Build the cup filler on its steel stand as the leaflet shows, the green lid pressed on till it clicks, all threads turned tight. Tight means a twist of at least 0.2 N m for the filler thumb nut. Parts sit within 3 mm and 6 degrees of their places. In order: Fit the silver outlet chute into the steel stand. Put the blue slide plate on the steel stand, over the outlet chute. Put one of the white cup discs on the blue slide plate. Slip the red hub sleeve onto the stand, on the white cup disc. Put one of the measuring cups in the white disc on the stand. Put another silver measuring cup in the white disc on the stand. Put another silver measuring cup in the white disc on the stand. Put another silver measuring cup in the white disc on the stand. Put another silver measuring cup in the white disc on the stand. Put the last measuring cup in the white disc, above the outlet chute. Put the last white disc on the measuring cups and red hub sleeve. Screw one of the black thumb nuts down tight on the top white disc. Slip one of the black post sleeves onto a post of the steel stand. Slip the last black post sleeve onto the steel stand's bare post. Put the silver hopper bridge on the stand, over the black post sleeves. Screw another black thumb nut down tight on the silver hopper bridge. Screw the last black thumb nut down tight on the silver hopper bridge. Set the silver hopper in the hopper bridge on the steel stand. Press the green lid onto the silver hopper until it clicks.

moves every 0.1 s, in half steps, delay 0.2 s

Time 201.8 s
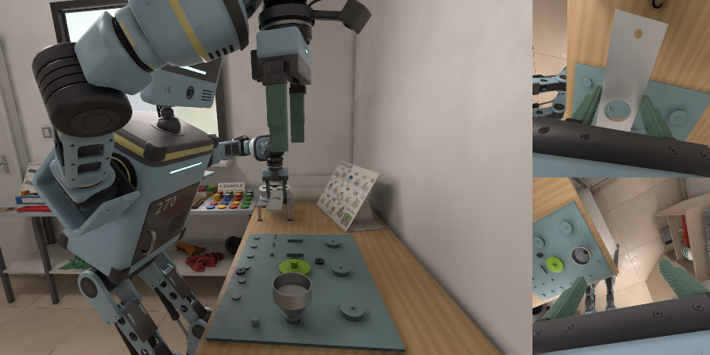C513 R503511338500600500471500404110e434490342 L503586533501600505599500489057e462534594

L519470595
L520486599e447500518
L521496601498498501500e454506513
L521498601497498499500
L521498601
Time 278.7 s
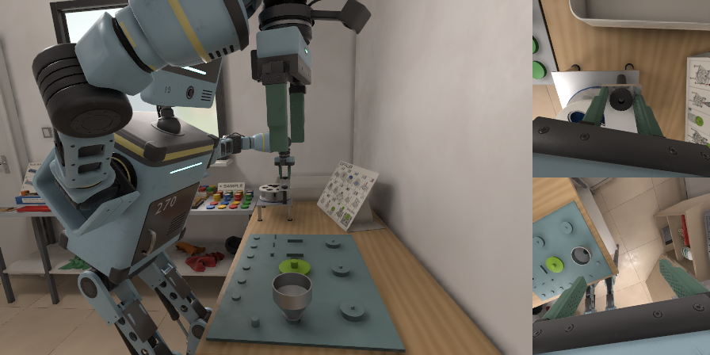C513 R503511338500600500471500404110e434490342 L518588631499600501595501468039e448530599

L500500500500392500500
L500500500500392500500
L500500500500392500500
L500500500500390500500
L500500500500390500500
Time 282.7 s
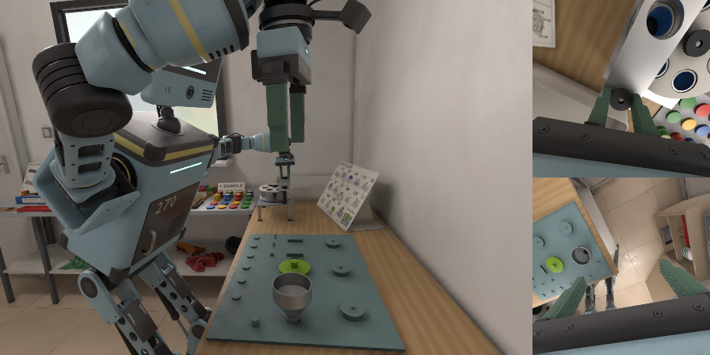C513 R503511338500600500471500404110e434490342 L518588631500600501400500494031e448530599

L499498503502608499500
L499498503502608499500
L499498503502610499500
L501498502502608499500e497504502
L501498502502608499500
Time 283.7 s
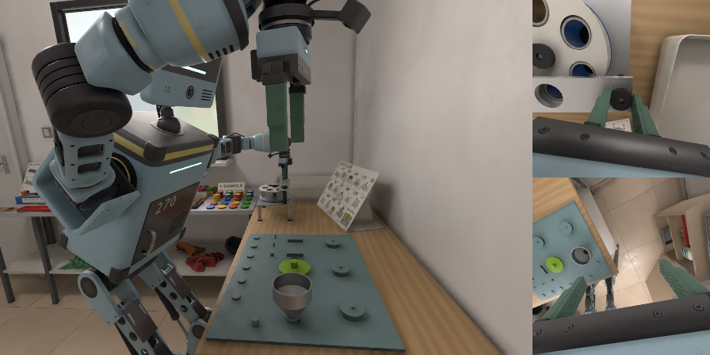C513 R503511338500600500471500404110e434490342 L518588631499600501540499591031e448530599

L500498500502608499500
L500498500502608499500e498506504
L500498500502608499500
L500498500500608500500
L500498500500610500500
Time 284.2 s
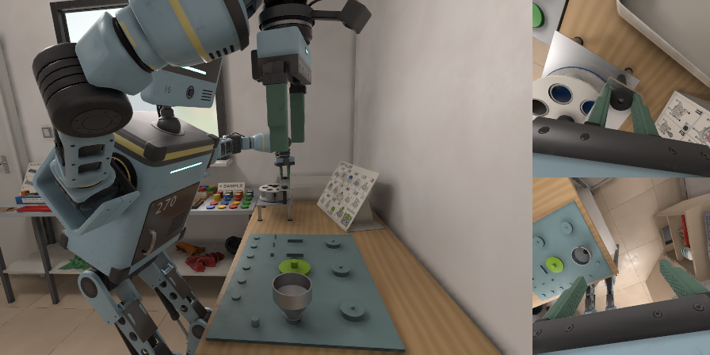C513 R503511338500600500471500404110e434490342 L518588631499600501597500523031e448530599

L500498500500608500500
L498498501500600500500
L498498501500564500500
hold
hold
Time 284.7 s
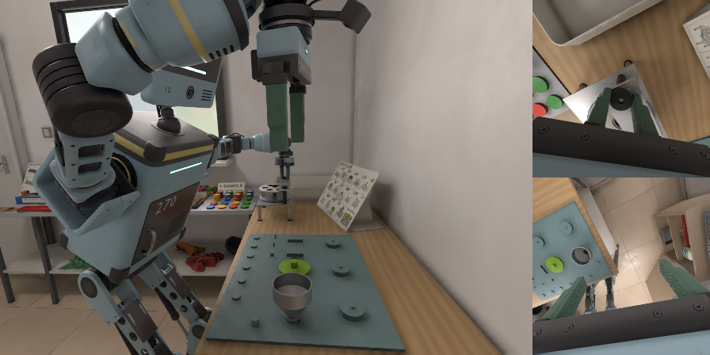C513 R503511338500600500471500404110e434490342 L518589631500600501564501424031e448530599

hold
L500498500500500500510
L500498500500500500508
L500498500
hold
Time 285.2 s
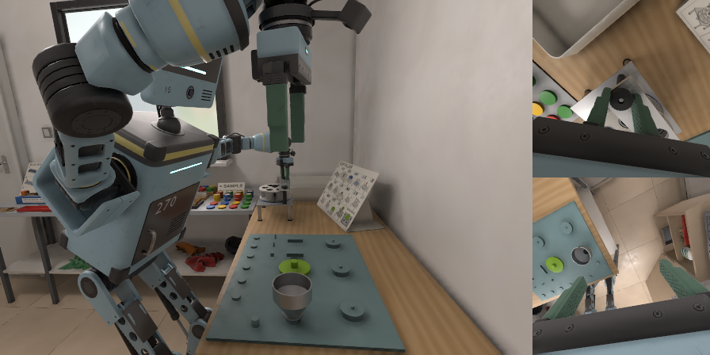C513 R503511338500600500471500404110e434490342 L518588631499600501556501417039e448530599

L500500500500476500500
L500500500500432500500
L500500500500402500500
L500502500499392498500
L500500500499392498500e499502503
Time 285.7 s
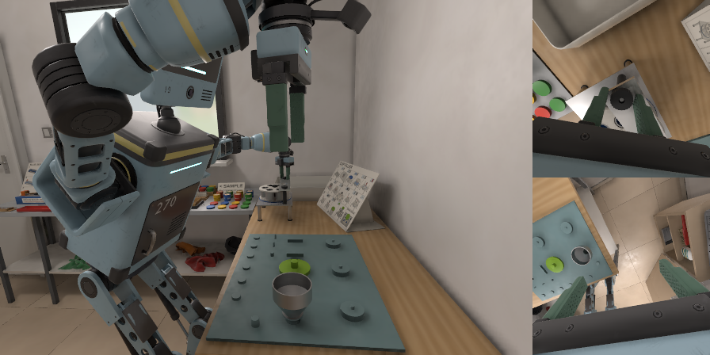C513 R503511338500600500471500404110e434490342 L518588631500600501574501433039e448530599

L500500500500392500500
L502500499500392500500
L500500500500392500500
L500500500500392500500
L500500500500390500500
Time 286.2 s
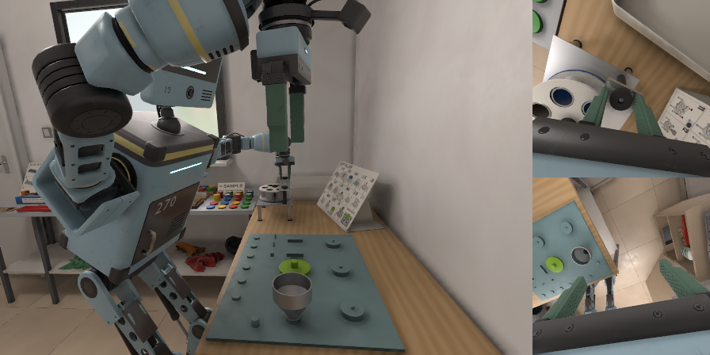C513 R503511338500600500471500404110e434490342 L518588631500600501596500528039e448530599

L500500500499390498500e498506504
L500500500499392498500
L500500500500392500500
L497502499498392501500
L502500499500392500500
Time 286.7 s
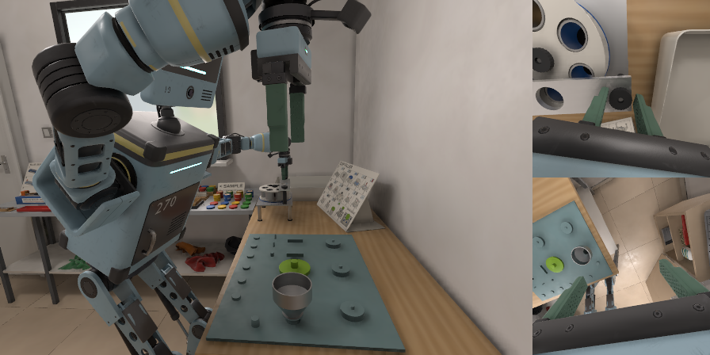C513 R503510338500600500471500404110e434490342 L518588631500600501526499597039e448531599

L500498500500392500500
L500500500500392500500
L500500500500392500500
L500500500500392500500
L500500500500392500500
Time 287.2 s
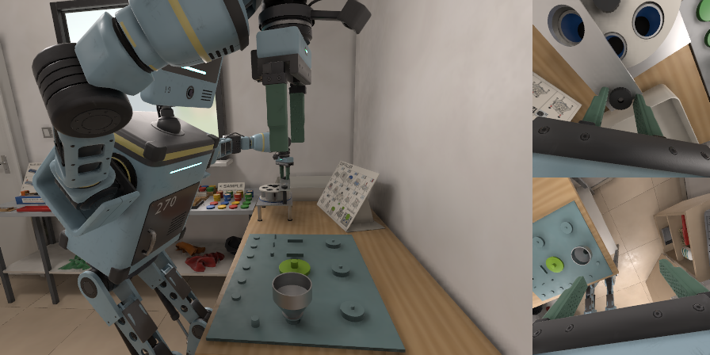C513 R503511338500600500471500404110e434490342 L518588631500600501431499573039e448530599

L500500500499392498500e498506504
L500500500499390498500
L500500500500392500500
L500502500498392501500
L502500499498392501500
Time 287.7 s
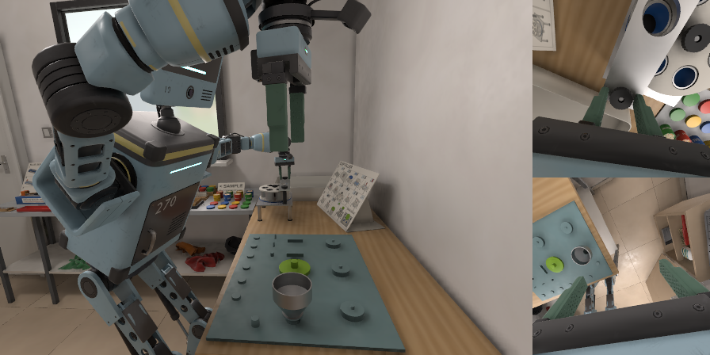C513 R503510338500600500471500404110e434490342 L518588631501600501402501479039e448530599

L500500500500392500500
L500500500500392500500
L498498501500392500500
L500500500500416500500
L500500500500460500500
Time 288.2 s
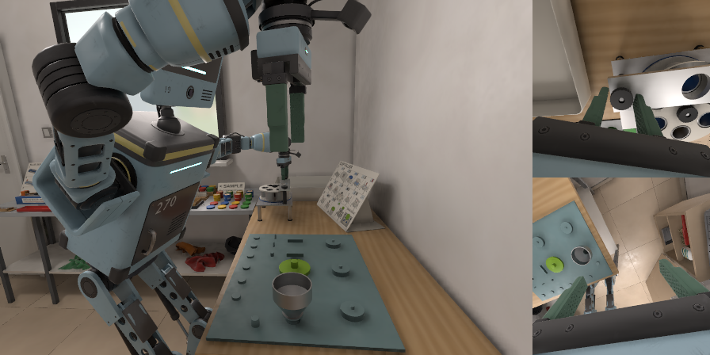C513 R503511338500600500471500404110e434490342 L518588631500600501457501410039e448530599

L500500500499490498500
hold
L500500500500500500481
hold
hold
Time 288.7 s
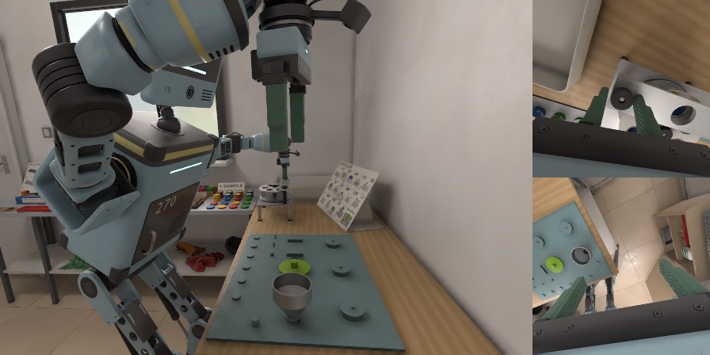C513 R503511338500600500471500404110e434490342 L518588631500600501505501400039e448530599

hold
L501500502500524500500
L501500502500564500500
L501500502500592500500e500504500
L500500500500600500500
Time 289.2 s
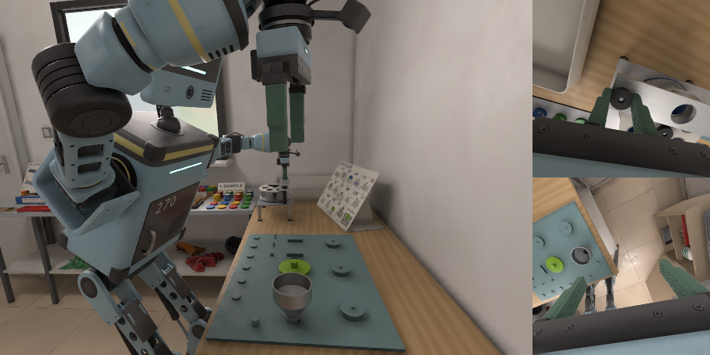C513 R503511338500600500471500404110e434490342 L518588631500600501498501400031e448530599

L500500500502602499500
L500500500502602499500
L500500500502602499500
L500500500502600499500
L500500500502602499500e499504503
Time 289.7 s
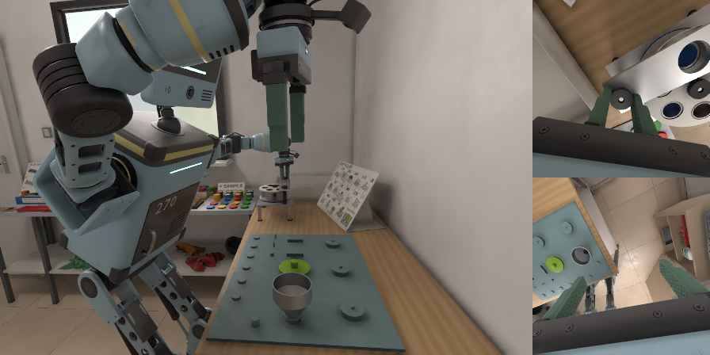C513 R503510338500600500471500404110e434490342 L518588631500600501420500440031e448530599

L500500500502602499500
L500500500502600499500
L500500500502600499500
L500500500502600499500
L498498501500600500500
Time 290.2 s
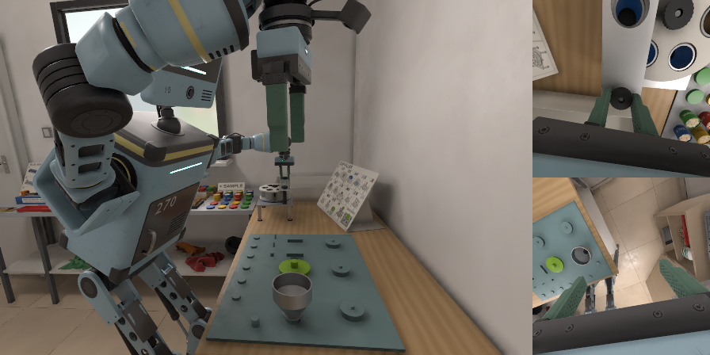C513 R503511338500600500471500404110e434490342 L518588631500600501402499522031e448530599

L498498501500600500500
L498498501500602500500
L498498501500602500500e497506502
L498498501502600499500
L498498501500602500500
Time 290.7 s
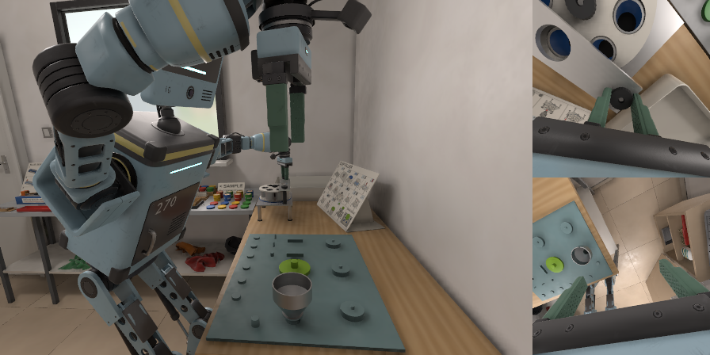C513 R503511338500600500471500404110e434490342 L518588631500600501470499595030e448530599

L498498501500602500500
L498498501500600500500
L498498501500600500500
L498498501502602499500
L498498501502600499500
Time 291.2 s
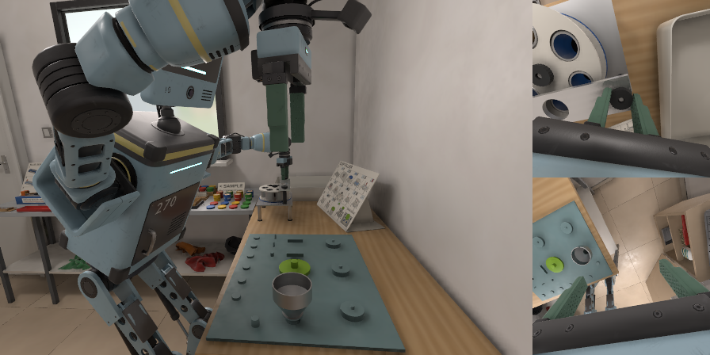C513 R503511338500600500471500404110e434490342 L518588631500600501553499585030e448530599

L499498503502600499500
L499498503502602499500
L499498503502604499500
L499498498501604502500e501506502
L499498498501580502500
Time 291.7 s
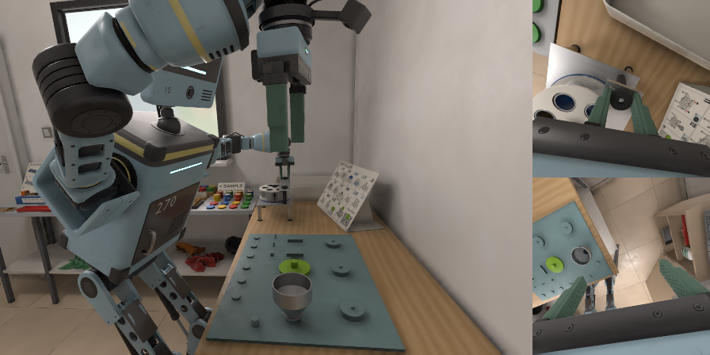C513 R503511338500600500471500404110e434490342 L518588631500600501600500498030e448530599

L499498498500540500500
hold
L497498499500506500500
hold
L497498499500528500500
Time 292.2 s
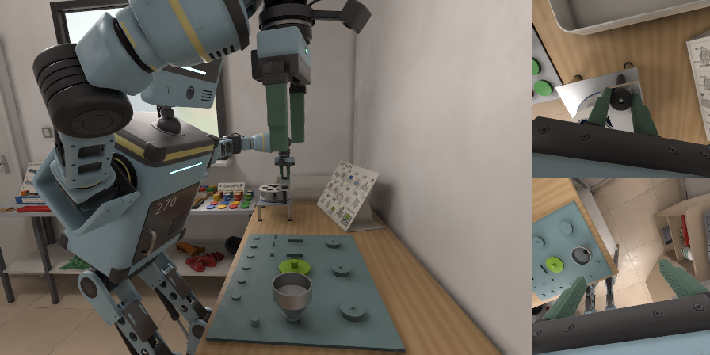C513 R503510338500600500471500404110e434490342 L518588631500600501585501447030e448531599

L499498498500568500500
L498498501500574500500
L498498501501542502500
hold
hold
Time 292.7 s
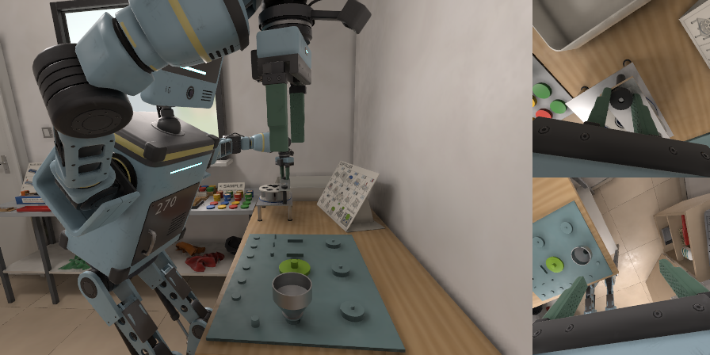C513 R503511338500600500471500404110e434490342 L518588631500600501561500420031e448530599

L498498501500502500510
L498498501500502500509
hold
hold
L502496499
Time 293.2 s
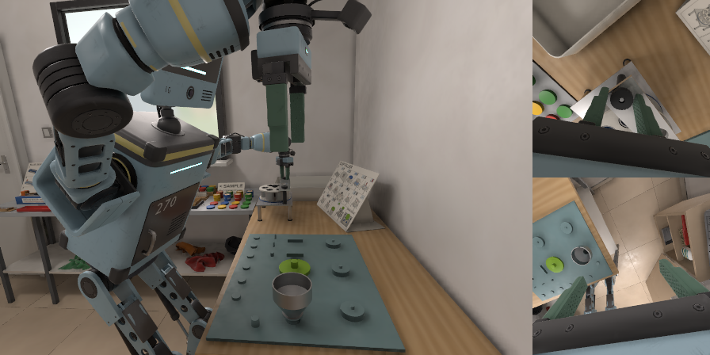C513 R503511338500600500471500404110e434490342 L518588631500600501557501418039e448530599

L501472494
L499446484
L494440451
L493450416e469492508
L491470398e474496508
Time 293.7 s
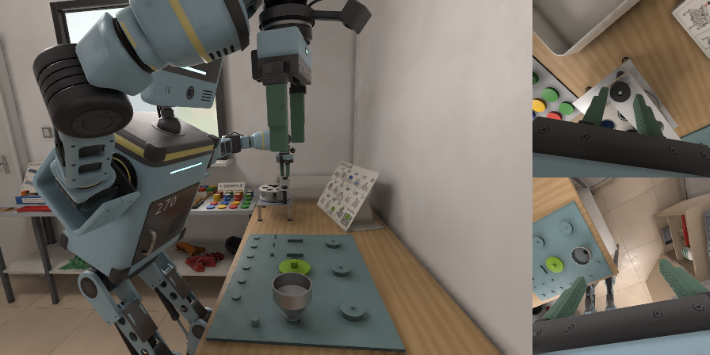C513 R503511338500600500471500404110e434490342 L518584630500600501557501417039e447530599

L492488393500500500508e477496505
L493498390e485494503
L493502387498498501507e496498501
L492504388e504504499
L492504388498500501507
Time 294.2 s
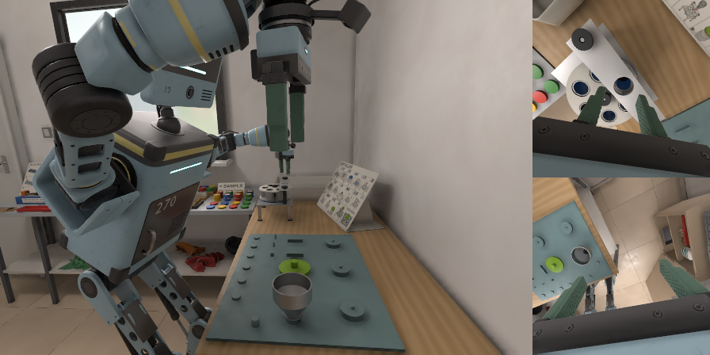C513 R503511338500600500471500404110e434490342 L517575603501600502556501417047e440528601

L493504387498500501500
L492504388498498501508
L493502390
L493504390498500501507
L493508390
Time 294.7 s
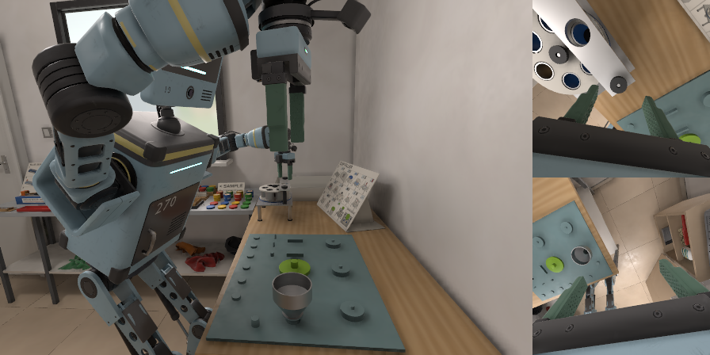C513 R503511338500600500471500404110e434490342 L515576573500600502557501418069e444529600

L494512392500500500507
L494514392
L494514392498500501508
L494514392e573522462
L494514392499500498507e575518454
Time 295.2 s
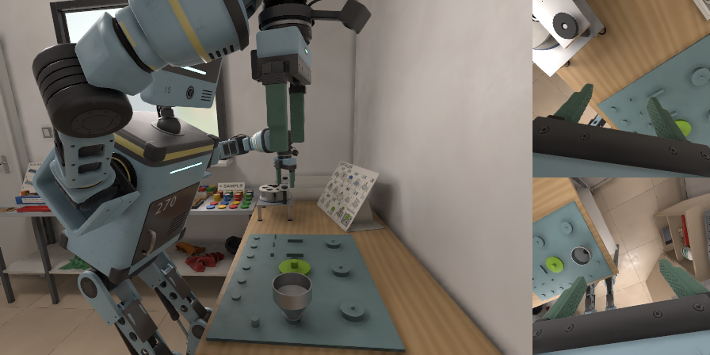C513 R503511338500600500471500404110e434490342 L514578546500600502558501418083e459533595

L494514392
L492514393500500500507
L494514392
L494514392498498501505
L494516392e565520417
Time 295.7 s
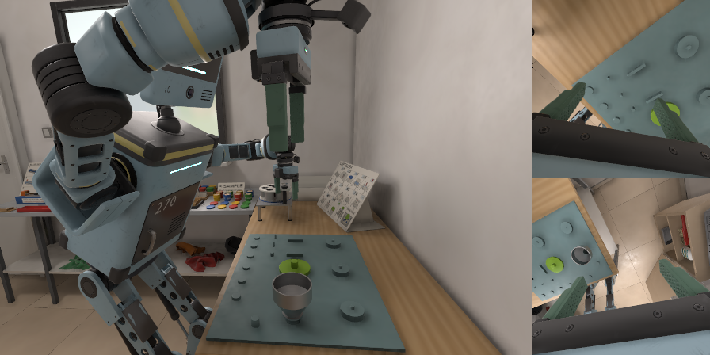C513 R503511338500600500471500404110e434490342 L513582513500600501558501418105e481540581

L494514392e561514410
L494512392e555514405
L494514392e547514400
L493514390e541498402
L494514392e534488402
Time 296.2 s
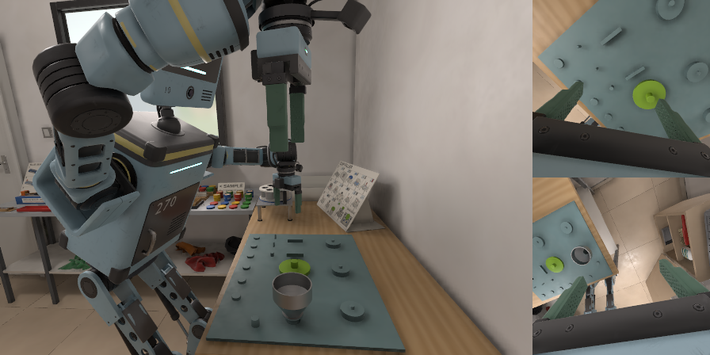C513 R503511338500600500471500404110e434490342 L512586483499600501559501419110e499545557

L494514392e525494400
L492514393
L491514391499498498500
L493514390
L494514392
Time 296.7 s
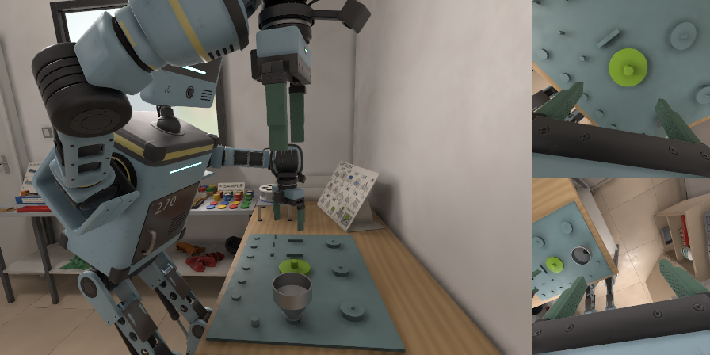C513 R503510338500600500471500404110e434490342 L510590456499600501559501419110e508545529

L494514392
L496514391
L494514389
L494516392
L493518395497500499500
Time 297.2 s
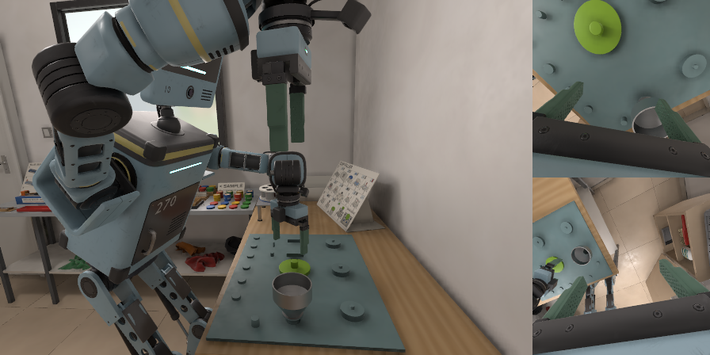C513 R503511338500600500471500404110e434490342 L509594426500600501559501420110e506546499

L496524410
L498526435
L500518464
L502508489
hold
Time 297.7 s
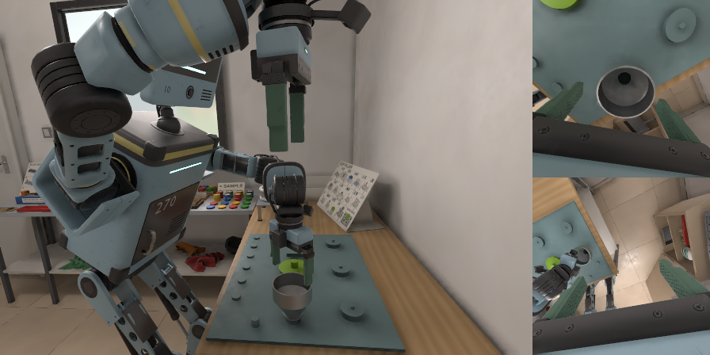C513 R503511338500600500471500404110e434490342 L508599399500600501560501420110e495545474

hold
L500510500
L500524500
L500536500
L500542500500498500500
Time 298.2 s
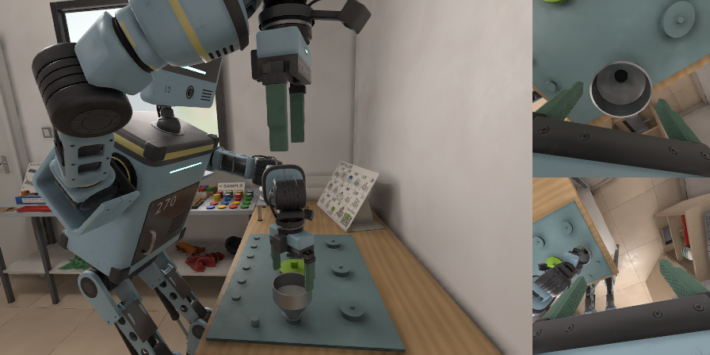C513 R503510338500600500471500404110e434490342 L508601397500600500560500420110e494546472

L500532500
L500518500
hold
hold
L500500500500500500478
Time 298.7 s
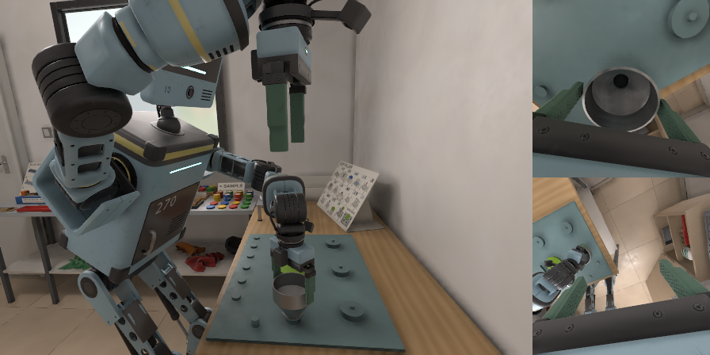C513 R503511338500600500471500404110e434490342 L508610397500600500560500420110e493550472

L500500500
hold
hold
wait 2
L500480500
L498456501
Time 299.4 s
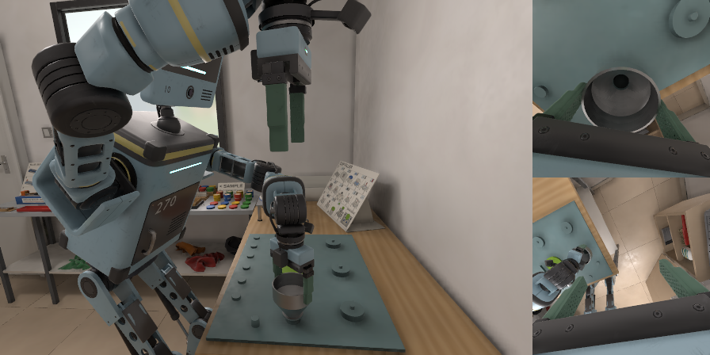C513 R503511338500600500471500404110e434490342 L508610397500600500560500420098e493550472

L500428507
L501412521
L502414544500498500500
L503426567500496500500
L506444587501494502500
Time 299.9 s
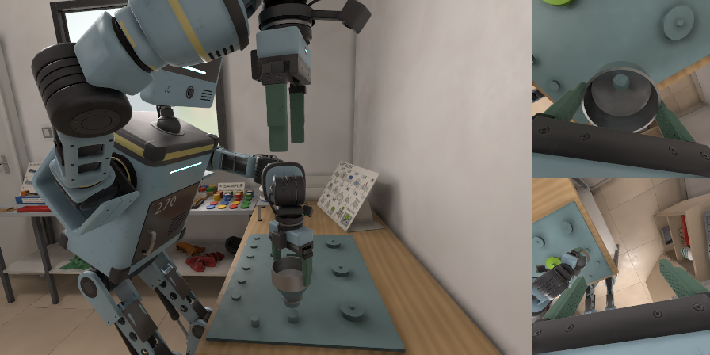C513 R503511338500600500471500404110e434490342 L508596399500600500560500420098e496544475

L507456595501494502500
L506466601501492502500e536478599
L506470604501492502500e528476598
L507476605501492502500e521484601
L506478604500494500500e513476604
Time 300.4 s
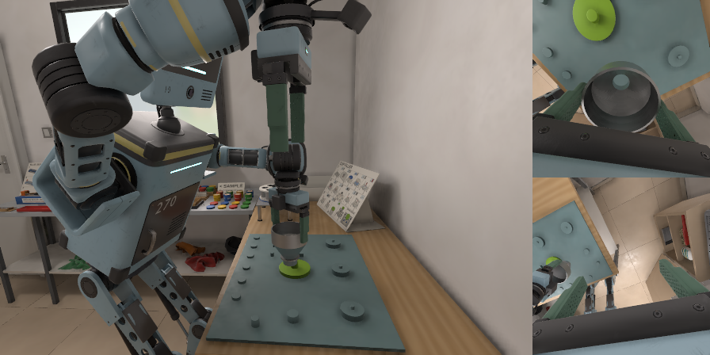C513 R503511338500600500471500404110e434490342 L509581421500600499564499424098e506538497

L506482604502494499500e506470604
L506480604503492501500e499478601
L507482605501492502500e492490601
L507482605501492502500e485494605
L507480605501494502500
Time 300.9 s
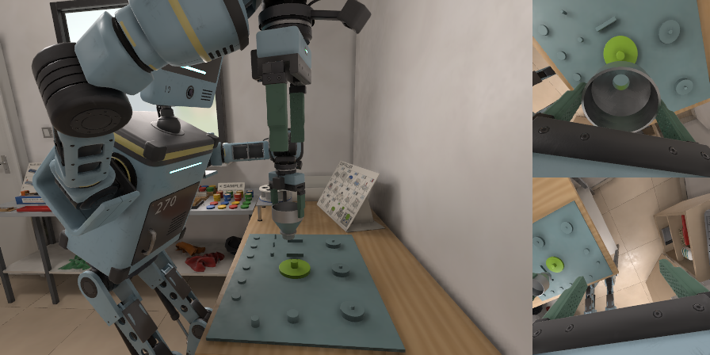C513 R503510338500600500471500404110e434490342 L510576447501600500569499427098e509532525

L505480607501494502500
L506480604500492500500
L506482604500492500500
L507482603501494502500
L507480605501494502500
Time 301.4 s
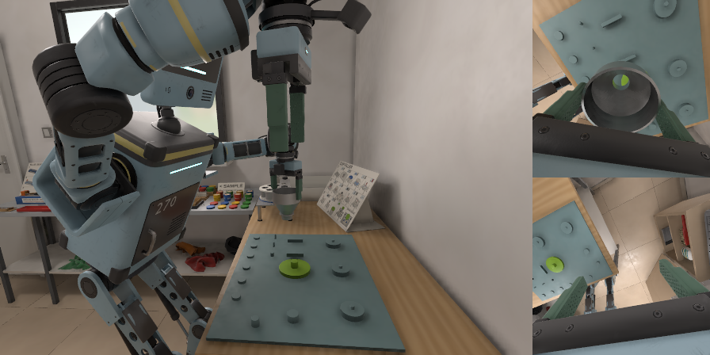C513 R503511338500600500471500404110e434490342 L511570478500600500574500433098e502531553

L507480605502492499500e439490585
L505480602502492499500
L506480601501492502500
L507480603501494502500
L507480603500494500500
